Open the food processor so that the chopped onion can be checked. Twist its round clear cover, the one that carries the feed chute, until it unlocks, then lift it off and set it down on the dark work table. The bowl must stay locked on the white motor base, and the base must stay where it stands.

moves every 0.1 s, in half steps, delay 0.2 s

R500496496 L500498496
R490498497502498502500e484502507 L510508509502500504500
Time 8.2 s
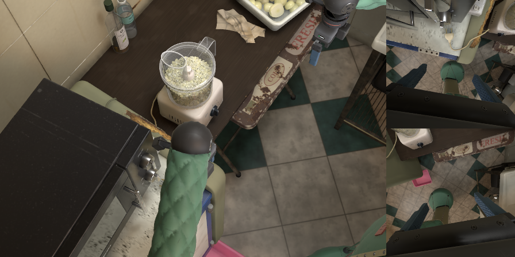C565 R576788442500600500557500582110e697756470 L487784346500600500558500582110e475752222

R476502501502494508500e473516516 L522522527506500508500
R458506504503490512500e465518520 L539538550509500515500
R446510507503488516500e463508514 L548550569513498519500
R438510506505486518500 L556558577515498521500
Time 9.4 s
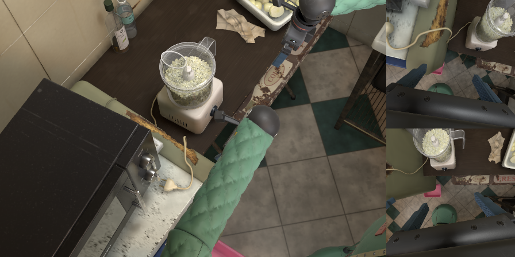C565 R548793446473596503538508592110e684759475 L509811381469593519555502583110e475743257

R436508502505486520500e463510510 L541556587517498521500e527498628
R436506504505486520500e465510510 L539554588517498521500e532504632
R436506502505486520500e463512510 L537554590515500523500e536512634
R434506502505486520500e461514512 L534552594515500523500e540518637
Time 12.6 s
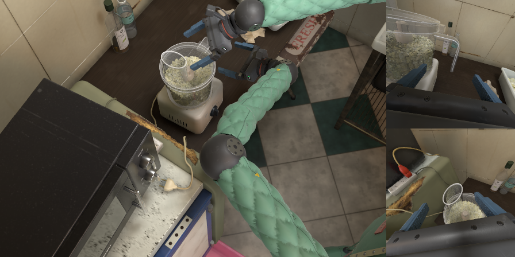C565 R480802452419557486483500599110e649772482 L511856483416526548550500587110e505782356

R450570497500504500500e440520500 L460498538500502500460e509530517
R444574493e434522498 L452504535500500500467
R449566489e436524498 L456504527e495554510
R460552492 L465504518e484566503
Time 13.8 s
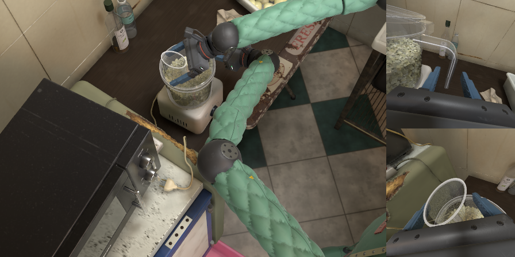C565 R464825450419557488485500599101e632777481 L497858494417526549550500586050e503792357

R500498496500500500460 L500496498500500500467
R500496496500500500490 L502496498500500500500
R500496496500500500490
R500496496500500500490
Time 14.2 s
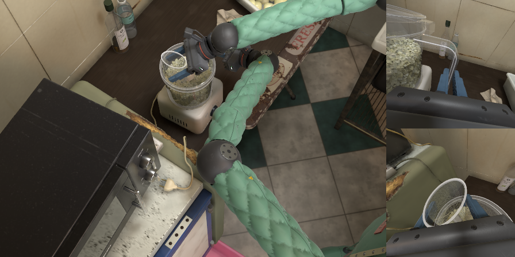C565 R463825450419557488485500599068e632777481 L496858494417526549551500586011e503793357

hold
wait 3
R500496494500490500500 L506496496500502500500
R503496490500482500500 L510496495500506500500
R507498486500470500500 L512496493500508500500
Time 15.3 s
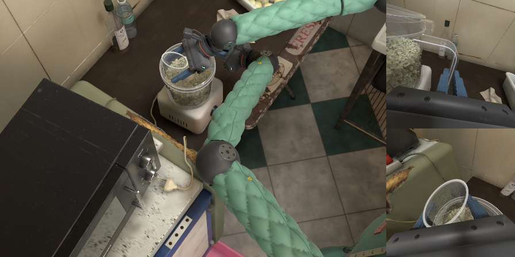C565 R464825449421558481474496597070e632781482 L496858494417526550552500586011e503793357

R527498478494448496500 L510496493500504500500
R529498480496450496500 L510496495
R527498484496456496500 L508496494500502500500
R523494487496466496500
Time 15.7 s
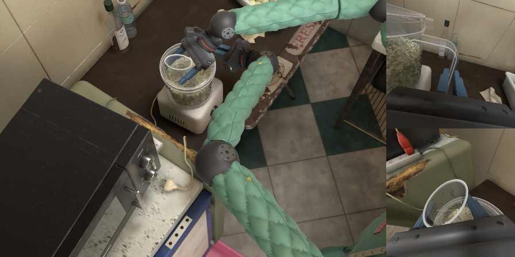C565 R468824446429557458447497585070e633795486 L496858494417526550552500585011e502793356

R517490489496476496500e470524496 L506496496
Re478510497
R506492494
R504494496500500498500
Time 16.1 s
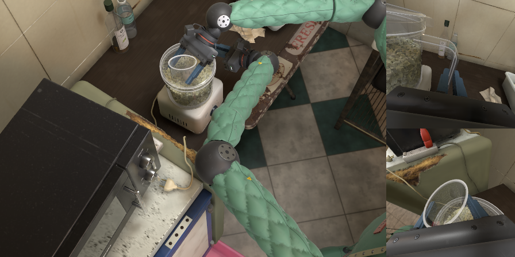C565 R471824444441557443430499571069e630803486 L497858494418526550552500585011e502793356

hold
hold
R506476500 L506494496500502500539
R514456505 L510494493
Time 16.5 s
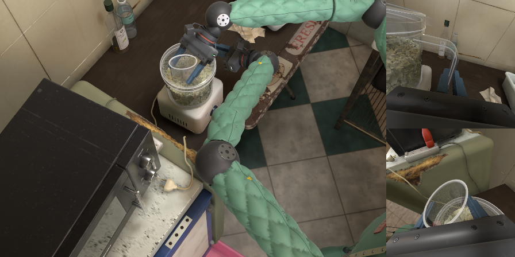C565 R472824444441557442430499571069e630803486 L497858494418526550552500585011e502792356

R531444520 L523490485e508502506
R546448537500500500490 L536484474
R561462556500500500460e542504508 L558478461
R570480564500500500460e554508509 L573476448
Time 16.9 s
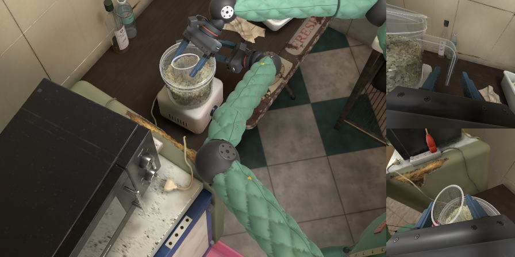C565 R476816447441557443430500571068e632801486 L500857493418526551553500585050e503791356

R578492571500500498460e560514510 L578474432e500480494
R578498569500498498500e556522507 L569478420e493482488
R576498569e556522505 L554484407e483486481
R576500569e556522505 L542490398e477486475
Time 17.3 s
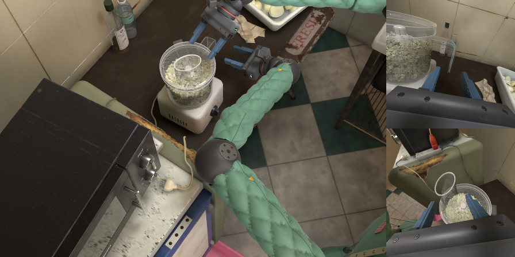C565 R490813461441557443430500571070e645801488 L514853481418526551553500585050e502785354

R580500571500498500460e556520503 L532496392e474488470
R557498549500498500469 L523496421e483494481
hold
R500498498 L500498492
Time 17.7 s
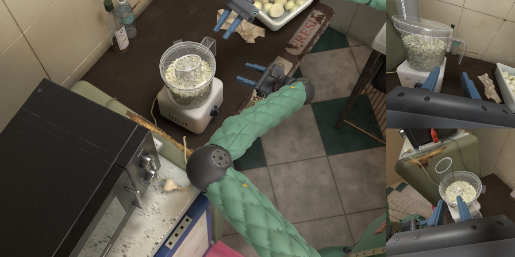C565 R506813476442557442429500571026e659804489 L523851462418526552553500585050e497779347

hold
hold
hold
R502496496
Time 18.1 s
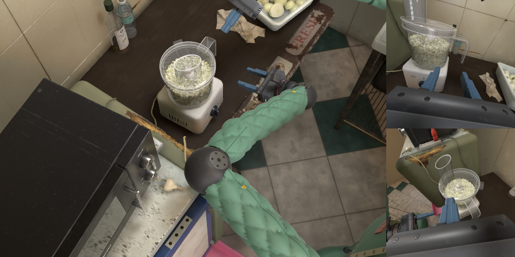C565 R507813478442557442429500570000e662804489 L523852460418526551553500585050e496778346

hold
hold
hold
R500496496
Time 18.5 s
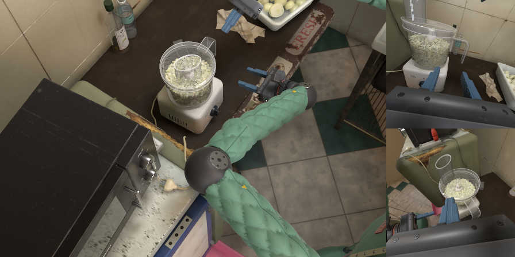C565 R507813477442557442429500570000e662804489 L524851460418526551553500585050e496778346

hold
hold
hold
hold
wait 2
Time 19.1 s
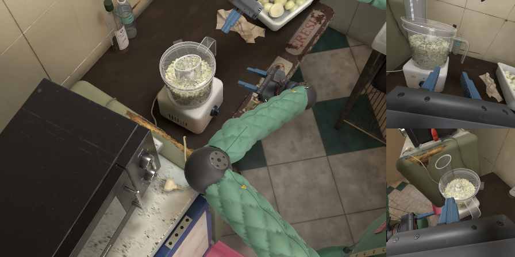C565 R507813477442557442429500570000e662804489 L523851460418526551553500585050e496778346

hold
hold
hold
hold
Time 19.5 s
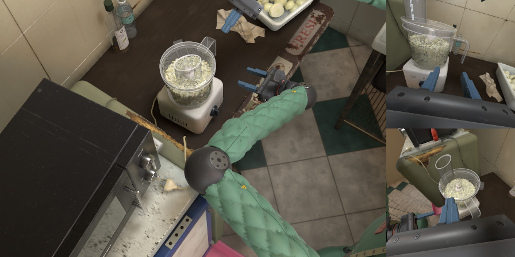C565 R507813477442557442429500570000e662804489 L523852460418526551553500585050e496778346

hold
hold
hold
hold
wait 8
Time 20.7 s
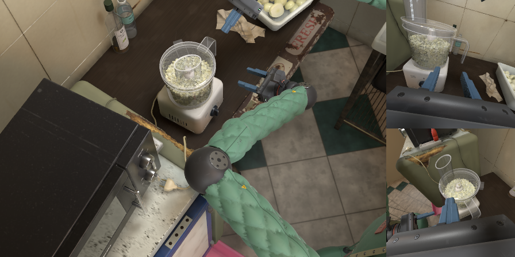C565 R507813477442557442429500570000e662804489 L523852460418526551553500585050e496778346

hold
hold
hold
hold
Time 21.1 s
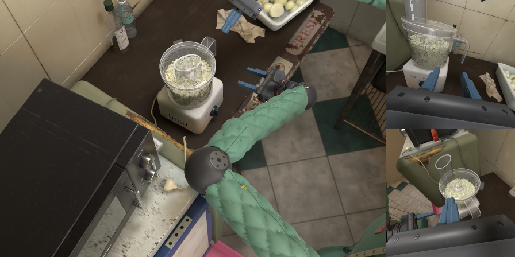C565 R507813477442557442429500570000e662804489 L523852460418526551553500585050e496778346

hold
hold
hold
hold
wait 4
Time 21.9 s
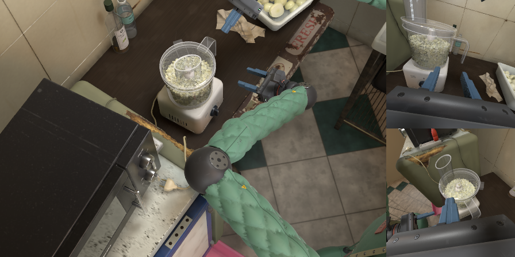C565 R507813477442557442429500570000e662804489 L523852460418526551553500585050e496778346

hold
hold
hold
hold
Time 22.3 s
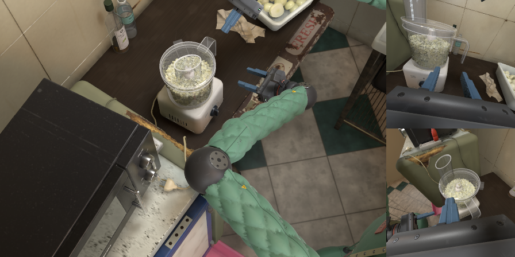C565 R507813477442557442429500570000e662804489 L523852460418526551553500585050e496778346

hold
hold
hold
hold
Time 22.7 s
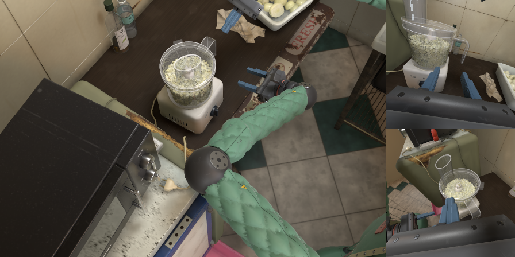C565 R507813477442557442429500570000e662804489 L523852460418526551553500585050e496778346

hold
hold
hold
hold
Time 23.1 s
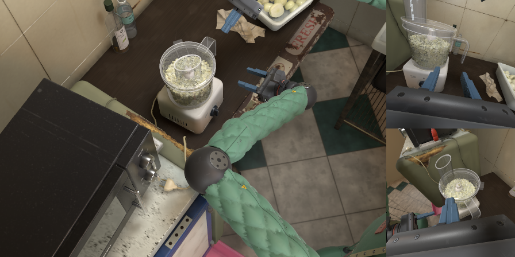C565 R507813477442557442429500570000e662804489 L523852460418526551553500585050e496778346

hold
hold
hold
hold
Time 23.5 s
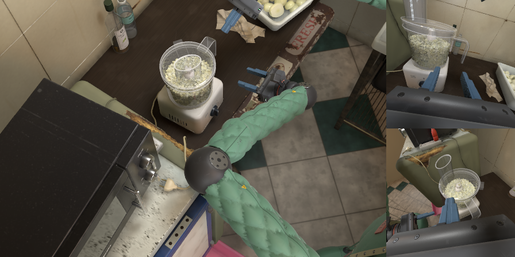C565 R507813477442557442429500570000e662804489 L523852460418526551553500585050e496778346

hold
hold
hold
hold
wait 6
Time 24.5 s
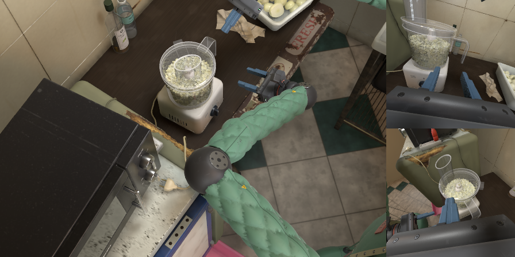C565 R507813477442557442429500570000e662804489 L523852460418526551553500585050e496778346

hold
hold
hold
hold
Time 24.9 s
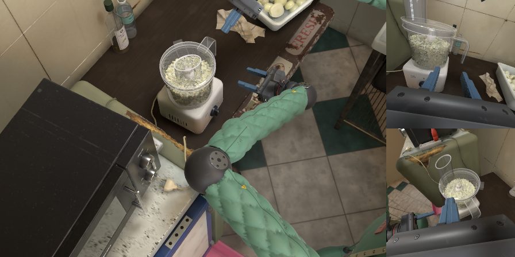C565 R507813477442557442429500570000e662804489 L523852460418526551553500585050e496778346

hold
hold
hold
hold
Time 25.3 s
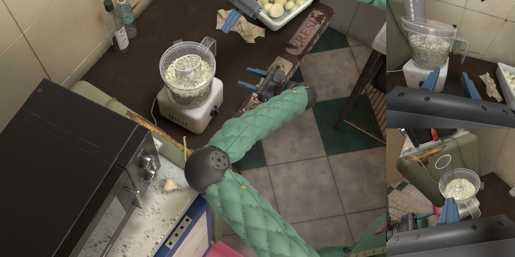C565 R507813477442557442429500570000e662804489 L523852460418526551553500585050e496778346

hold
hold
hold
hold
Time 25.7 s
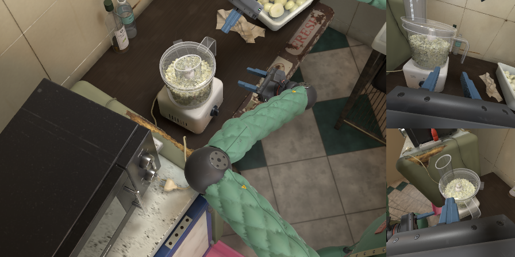C565 R507813477442557442429500570000e662804489 L523852460418526551553500585050e496778346

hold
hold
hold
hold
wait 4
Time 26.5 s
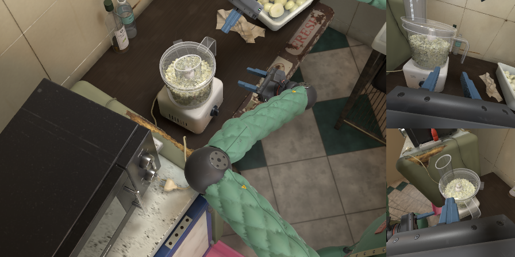C565 R507813477442557442429500570000e662804489 L523852460418526551553500585050e496778346

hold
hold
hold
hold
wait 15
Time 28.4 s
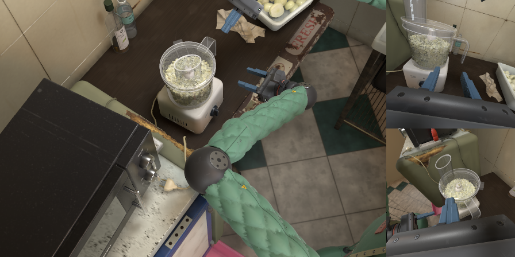C565 R507813477442557442429500570000e662804489 L523852460418526551553500585050e496778346

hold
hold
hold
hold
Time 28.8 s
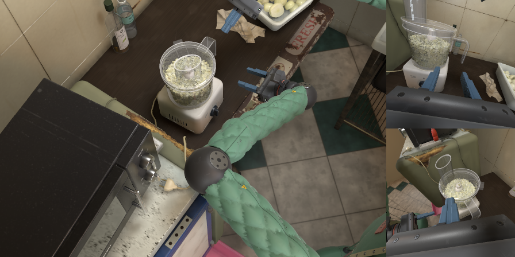C565 R507813477442557442429500570000e662804489 L523852460418526551553500585050e496778346

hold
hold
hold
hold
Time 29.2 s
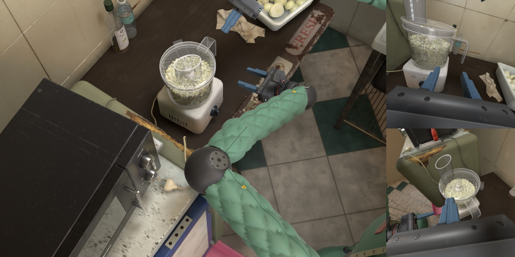C565 R507813477442557442429500570000e662804489 L523852460418526551553500585050e496778346

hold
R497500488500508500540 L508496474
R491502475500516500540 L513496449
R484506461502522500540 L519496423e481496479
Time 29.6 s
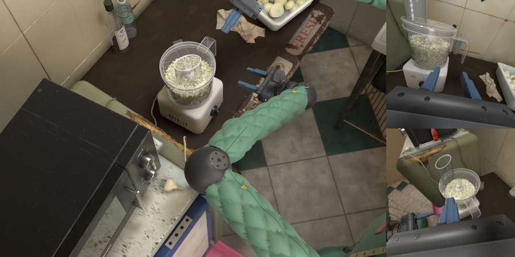C565 R507813477442557442429500570000e662804489 L523852460418526551553500585050e496778346

R475508450502528500540 L519496409e481492477
R465514440500532500540 L524498401e479494475
R458516435500532500540 L522498403e479500475
R448520433500530500540 L519500417e483502481
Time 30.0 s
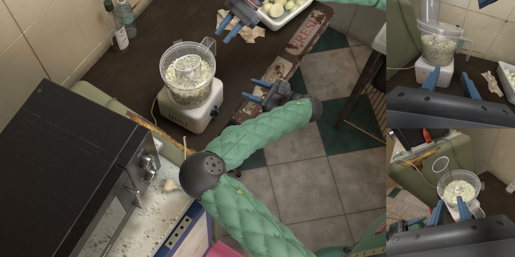C565 R504815471434558451440500580040e664803489 L527851446418526551553500585050e492776341

R442522432500526500522 L514498435e489502487
R436520436500516500500 L510498463
R437520446e426486496 L505498484
R440516456e428494496
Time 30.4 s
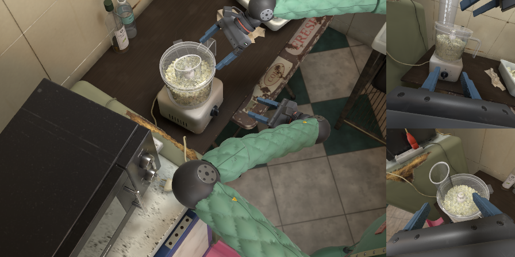C565 R493820458426558466458500591101e660798489 L531851430418526551553500585050e489774336

R448512465 L500496498
R460508472
R473504480
R485500487502502502500
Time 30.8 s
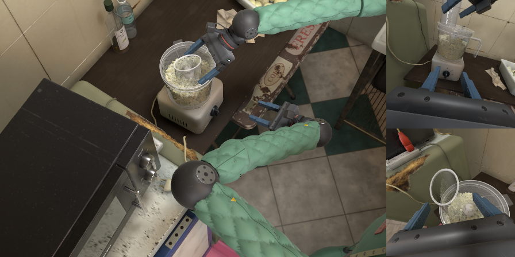C565 R481824449425558468461500592101e647795488 L531852428418526551553500585050e489774336

R492498494
hold
hold
R500496496500500500460
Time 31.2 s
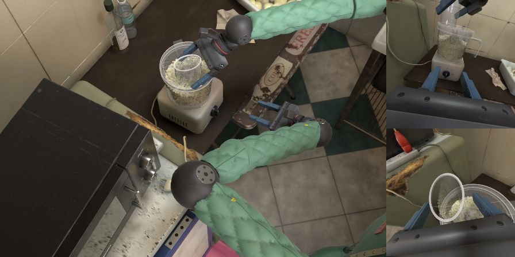C565 R477825446424557469461500592101e643794487 L531851428418526551553500585050e489774336

R500496496500500500460
R500496496500500500460
R502496496500500500460
R502496496500500500460
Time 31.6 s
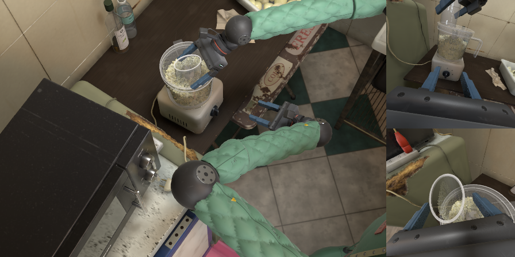C565 R476825446424557468461500592093e642794487 L531852428418526551553500585050e489774336

R500496498500500500460
R500496494500500500490
R502496494500500500490
R502496494500500500490
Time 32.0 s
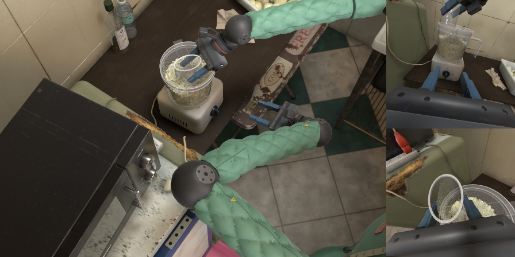C565 R476825447424557468462500592054e642794487 L531852428418526551553500585050e489774336

hold
hold
hold
hold
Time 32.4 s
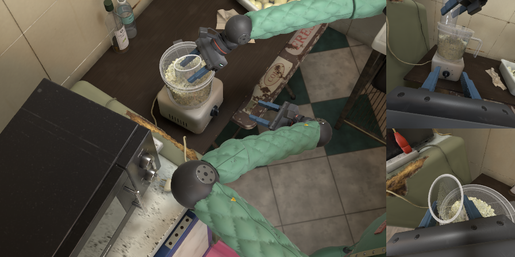C565 R476825447424557468462500592054e643794487 L531852428418526551553500585050e489774336

R502492494
R502488494
R502486494
hold
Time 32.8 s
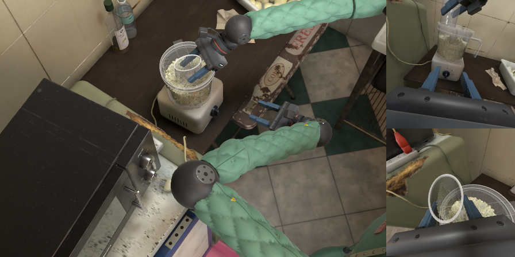C565 R476825447424557468462500592054e643794487 L531852428418526551553500585050e489774336

hold
hold
hold
hold
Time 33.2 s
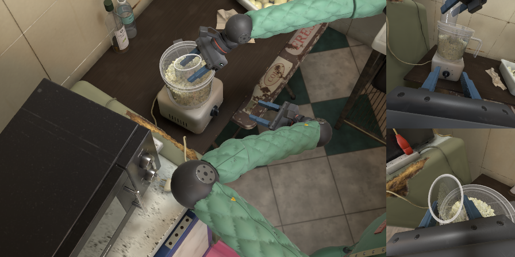C565 R477823447424557468462500592054e643794487 L531851428418526551553500585050e489774336

hold
hold
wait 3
R502480494
R502464496e490494497
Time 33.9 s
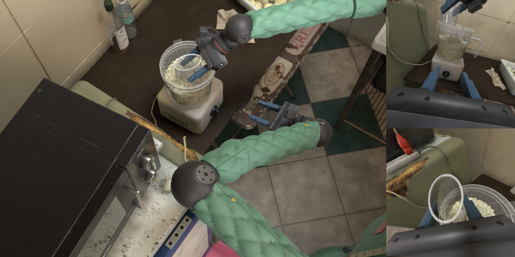C565 R477824446424557468462500592054e643794487 L531852428418526551553500585050e489774336

R504448496e492490498
R510444503e498490498
R531450526e522504503
R553468549e544516507
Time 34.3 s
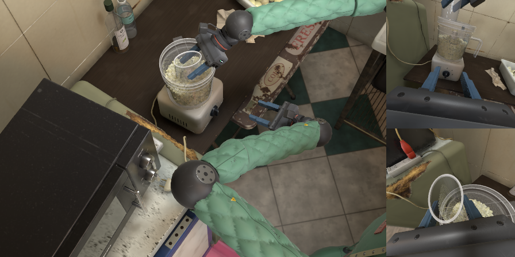C565 R477819446424557468461500592054e643792487 L531852428418526551553500585050e489774336

R570484564e564530510
R576492567e566532508
R576496569e566532506
R576498567e564532504
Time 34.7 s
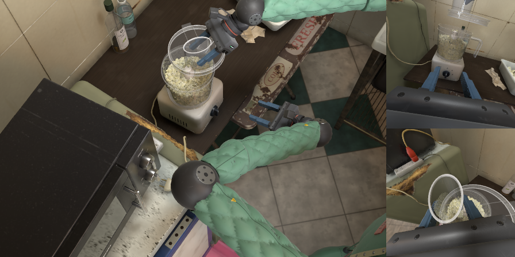C565 R486812455424557468462500592054e653792488 L531852428418526551553500585050e489774336

R576498567e564532502
R576500567e558528499
R578500571e558528497
R576504569e558526495
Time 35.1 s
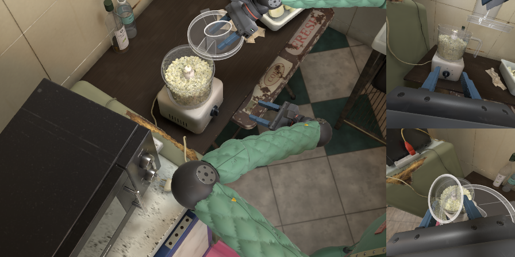C565 R502812470424557468462500592054e669797488 L531851428418526551553500585050e489774335

R574518566e550526495
R568534562e546532495
R552560543e534534496
R534582530e524534497
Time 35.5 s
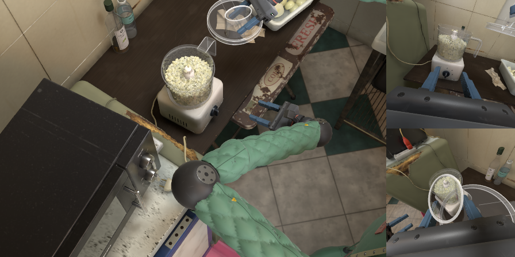C565 R517814485424557468462500592054e683802487 L531851428418526551553500585050e489774335

R517596513e508532500
R508598504e498530502
R502602498e492532504
R502602496502500500500e488532503
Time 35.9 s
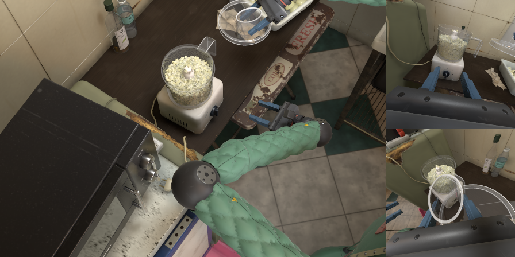C565 R525830493424557468461500592054e691808486 L531852428418526551553500585050e488774335

R500602496e488528503
R500600498
R498598498
R494598496
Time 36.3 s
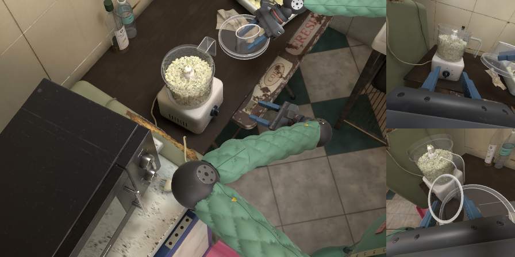C565 R525849493424557468461500592054e691814486 L531852428418526551553500585050e489774335

R484598493e461534508
R475596490e451532509
R476584493e455532507
R483574491e460534506
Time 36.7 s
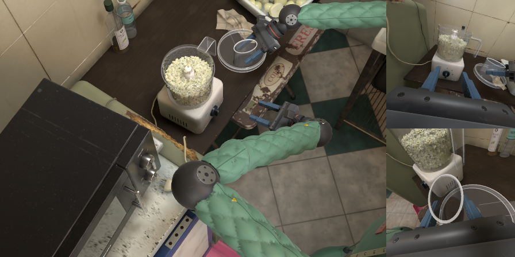C565 R524873492424557468461500592054e688820487 L531851428418526551553500585050e488774335

R492554496
R498538496
R500522498
R500512496
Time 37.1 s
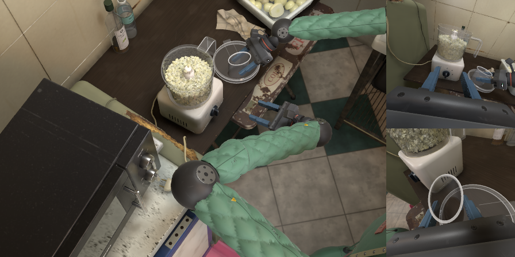C565 R520889492424557468461500592054e683825488 L531852428418526551553500585050e489774335

hold
hold
hold
hold
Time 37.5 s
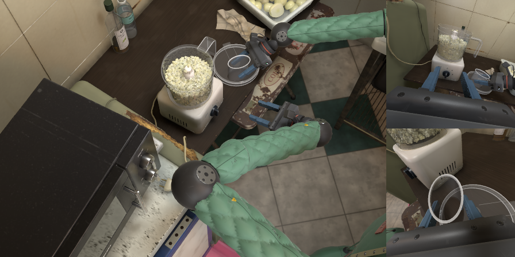C565 R520893491424557468461500592054e682827488 L531851428418526551553500585050e489774335

hold
hold
R502494500
hold
